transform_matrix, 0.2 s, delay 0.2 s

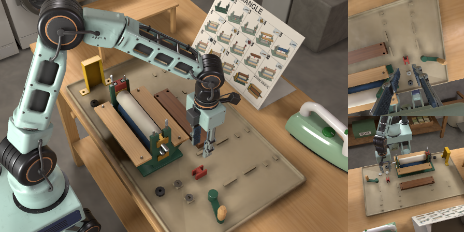R 467 -139 164, -1 1 -100, 0 -100 -1, 42. Base. Camera -9 -695 1112, 37 55 -75, 83 -56 0
matrix: 1.000 -0.005 -0.011 0.467 -0.005 -1.000 0.008 -0.139 -0.011 -0.007 -1.000 0.164; gripper: 0.042
base: 0.000 0.000 0.000

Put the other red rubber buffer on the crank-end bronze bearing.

matrix: 1.000 -0.005 -0.003 0.468 -0.005 -1.000 0.001 -0.138 -0.003 -0.001 -1.000 0.090
